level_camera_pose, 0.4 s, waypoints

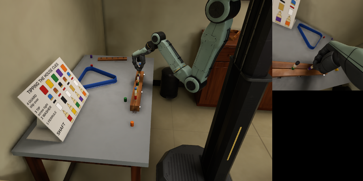R 23 628 1216, 0 100 0, -84 0 54, 0, tips 20 44 149, 29 55 147, 7 67 150, -13 48 73. Base. Camera 767, 0 55 83, 100 -1 0
R506657554500600500416500554000t500500500i500500500m500500500r500500500 B500500500

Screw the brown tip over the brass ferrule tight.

R505657555501600501459500591000t501523491i500499500m499486493r500502495
